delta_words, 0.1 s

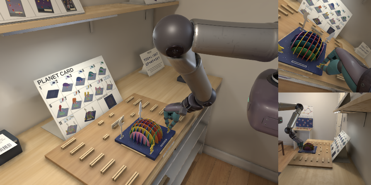R 144 563 733, -7 100 5, -74 -9 66, 0, tips 15 40 125, 16 53 126, 6 45 64, -10 43 57, -22 42 52. Base. Camera 632, 1 48 88, 100 -1 0

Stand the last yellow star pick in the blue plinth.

R up 3 tipaway 0t500496500i500504500m500500500r500499500l500500500 B500500500
